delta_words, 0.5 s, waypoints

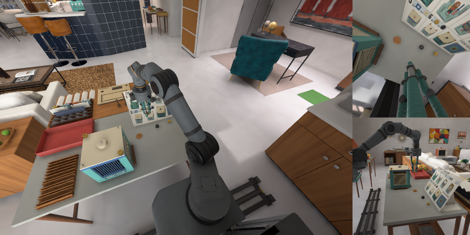R -197 612 599, -1 100 0, -7 0 100, 25. Base. Camera 875, 0 74 67, 100 0 0

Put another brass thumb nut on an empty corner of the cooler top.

R left 79 up 8 near 101 ccw 35 close 25
